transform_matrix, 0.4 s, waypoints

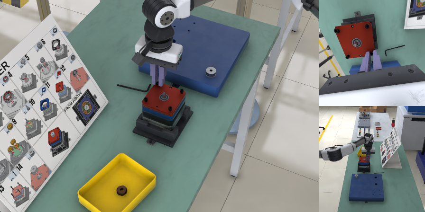R 749 219 118, 0 1 -100, 97 25 1, 9. Camera 203 979 1024, 39 -55 -73, -81 -59 1
matrix: -0.251 0.968 0.003 0.749 0.968 0.251 0.010 0.219 0.009 0.006 -1.000 0.118; gripper: 0.009

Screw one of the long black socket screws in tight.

matrix: 0.188 0.982 -0.003 0.748 0.982 -0.188 0.010 0.219 0.009 -0.005 -1.000 0.119; gripper: 0.024
